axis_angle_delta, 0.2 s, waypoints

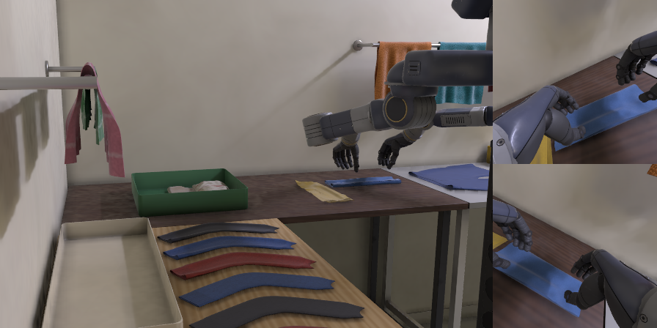R 698 -82 75, 7 29 -95, 99 7 10, 37, tips 15 21 124, 21 73 125, 4 73 125, -13 73 122, -27 75 110. L 690 58 73, 10 -28 -95, -99 -2 -10, 36, tips 15 -22 124, 21 -73 125, 4 -72 125, -12 -73 121, -28 -75 109. Base. Camera -1136 963 468, 95 -26 -19, -26 -97 0

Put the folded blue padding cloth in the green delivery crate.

right position: 0.5 0.9 -1.3; rotation: 0.17 -0.01 -0.99 3.4; gripper: 3.6; thumb: 0.0 0.0 0.0; index: 0.0 -0.1 0.0; middle: 0.0 0.0 0.0; ring: 0.0 0.1 0.0; little: 0.0 0.0 0.0
left position: 1.0 1.3 -1.3; rotation: -0.28 -0.09 -0.96 1.3; gripper: 3.5; thumb: 0.0 0.0 0.0; index: 0.0 0.0 0.0; middle: 0.0 0.1 0.0; ring: 0.0 0.0 0.0; little: 0.0 0.0 0.0
base: 0.0 0.0 0.0
